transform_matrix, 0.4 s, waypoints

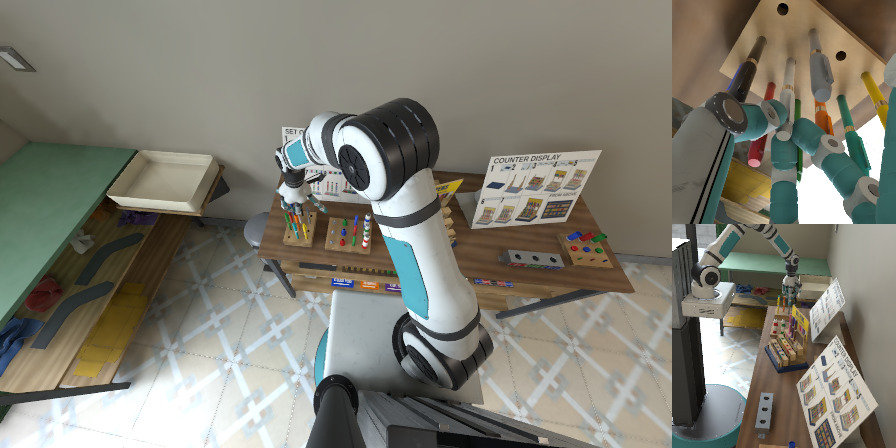R 484 388 143, 2 8 -100, -95 31 0, 8, tips 0 -11 146, 100 -32 140, 7 10 147, -8 11 145, -99 -32 140. Base. Camera 9 196 843, 51 5 -86, 10 -99 0
matrix: -0.305 -0.952 0.024 0.484 -0.949 0.306 0.079 0.388 -0.082 0.002 -0.997 0.143; gripper: 0.008; thumb: 0.000 -0.011 0.146; index: 0.100 -0.032 0.140; middle: 0.007 0.010 0.147; ring: -0.008 0.011 0.145; little: -0.099 -0.032 0.140
base: 0.000 0.000 0.000

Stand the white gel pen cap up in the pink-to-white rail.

matrix: -0.305 -0.952 0.024 0.484 -0.949 0.306 0.079 0.388 -0.082 0.002 -0.997 0.173; gripper: 0.000; thumb: 0.000 -0.005 0.143; index: 0.101 -0.033 0.139; middle: 0.003 0.004 0.143; ring: -0.005 0.008 0.143
